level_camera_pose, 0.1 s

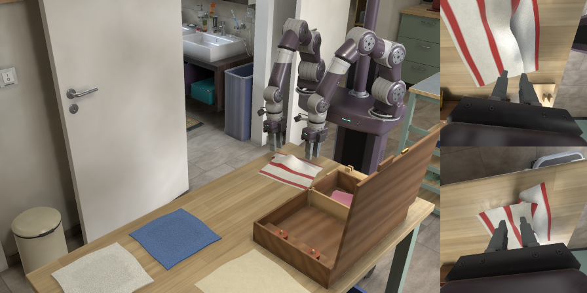R 233 871 1617, 9 99 -12, 71 2 71, 29. L 369 870 1544, -1 100 0, 85 1 52, 27. Base. Camera 953, 0 47 88, 100 0 0
R558718654509599488571502571029 L592718636499600500585501552027 B500500500

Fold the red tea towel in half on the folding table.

R558717653509599489571501570026 L591716635499600499592501538027
